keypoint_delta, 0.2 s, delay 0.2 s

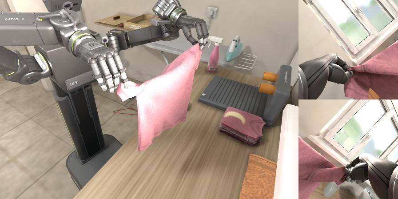R -68 230 347, 40 82 -41, 57 -58 -59, 0, tips 18 50 99, 19 56 108, 4 31 99, -10 39 102, -23 40 92. L 161 231 569, 34 81 -47, -57 58 58, 0, tips 17 -43 101, 19 -50 107, 6 -41 103, -10 -40 102, -23 -41 92. Base. Camera 647, 0 62 79, 100 0 0

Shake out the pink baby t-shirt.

R526573472477516522479521520t502526478i495461482m500500500r500500500l500500500 L526573474478515522480520520t503468475i497529485m498507495r500499500l500500500 B500500500
